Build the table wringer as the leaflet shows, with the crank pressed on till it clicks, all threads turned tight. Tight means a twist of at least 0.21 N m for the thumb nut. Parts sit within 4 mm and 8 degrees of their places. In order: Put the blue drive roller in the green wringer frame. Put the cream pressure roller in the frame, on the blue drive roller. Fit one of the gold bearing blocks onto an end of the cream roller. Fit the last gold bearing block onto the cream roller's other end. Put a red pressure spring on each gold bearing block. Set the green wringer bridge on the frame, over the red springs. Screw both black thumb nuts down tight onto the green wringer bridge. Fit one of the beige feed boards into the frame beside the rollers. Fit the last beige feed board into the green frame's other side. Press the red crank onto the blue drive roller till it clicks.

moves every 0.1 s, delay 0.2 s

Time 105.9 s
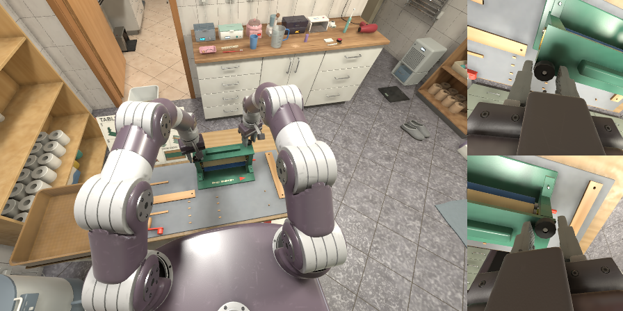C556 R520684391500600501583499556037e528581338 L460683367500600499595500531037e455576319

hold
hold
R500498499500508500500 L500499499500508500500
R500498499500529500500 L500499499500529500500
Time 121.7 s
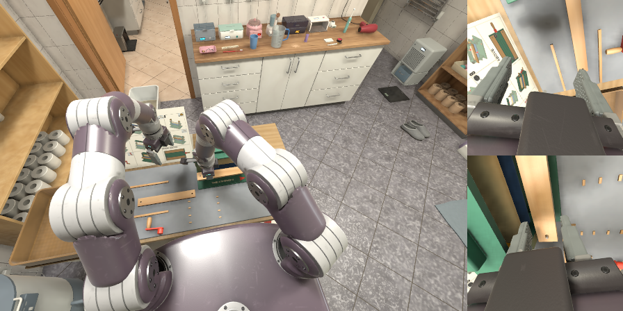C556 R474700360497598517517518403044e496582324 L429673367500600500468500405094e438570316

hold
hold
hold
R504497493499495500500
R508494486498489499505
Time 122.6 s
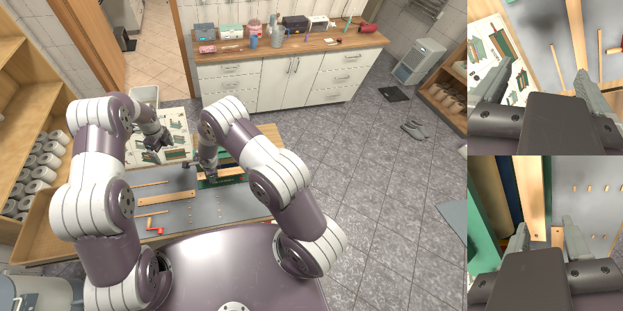C556 R477697354495599514533515407049e497577323 L429673367500600500468500405094e438570316

R531469501496464496500
R532467509496464496500
R531468511496467495500
R527471511497472495503
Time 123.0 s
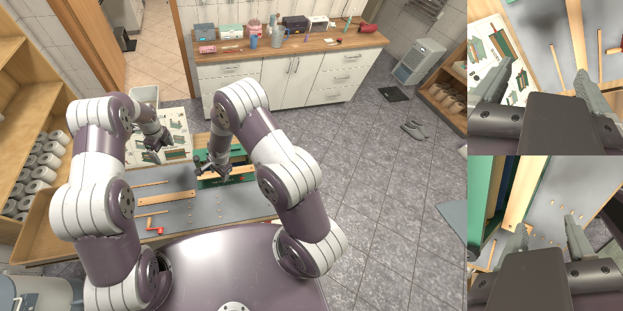C556 R488686351495600506576508435055e506565323 L429673367500600500468500405094e438570316

R520478508498479497500
R513487505498486498500
R507493502
R503497500
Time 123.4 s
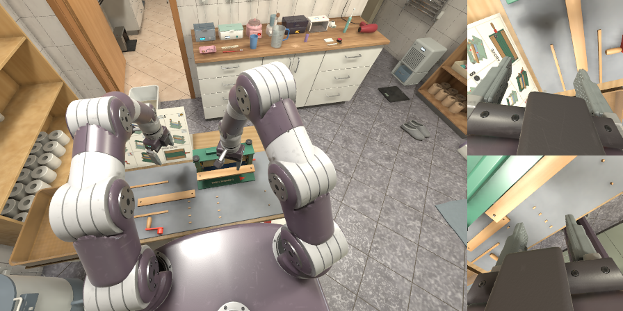C556 R499675355498600501596502472058e516558322 L429673367500600500468500405094e437570316

R501499500500500499500
hold
hold
B500500501
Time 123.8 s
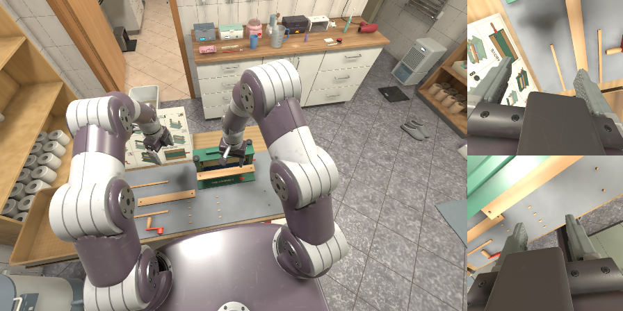C556 R501673356500600500598500478058e517557322 L429673367500600500468500405094e438570316

B498500507
B495499517
B491498530
B488497542
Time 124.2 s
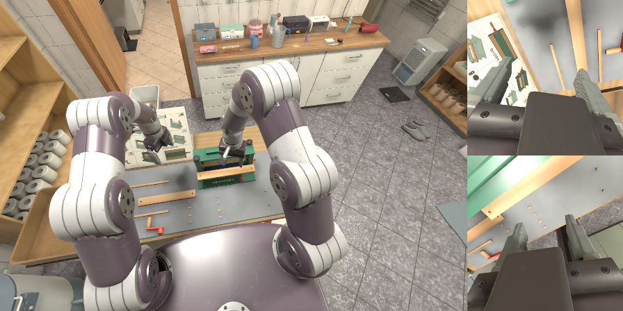C556 R501673356500600499598500478058e516557321 L429673367500600500468500405094e437570315

B485496552
B482495560
B480495567
B480494572
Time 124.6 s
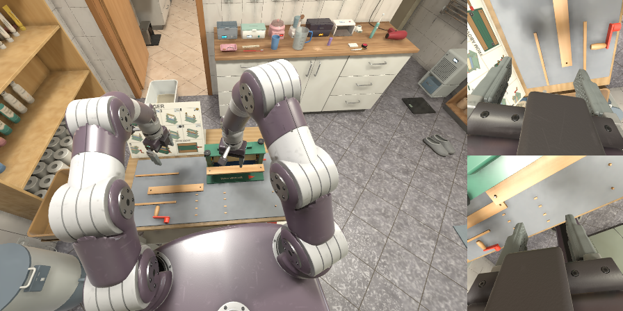C556 R501673355500600499598500478058e517557321 L429673367500600500468500405094e438570315

B479494574
B478494574
B479494574
B480494570
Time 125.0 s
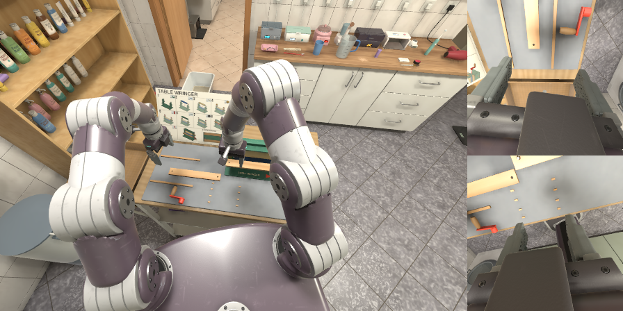C556 R501673356500600500598499478058e517557322 L429673367500600500468500405094e438570316

B482495563
B484496555
B487497545
B490498535
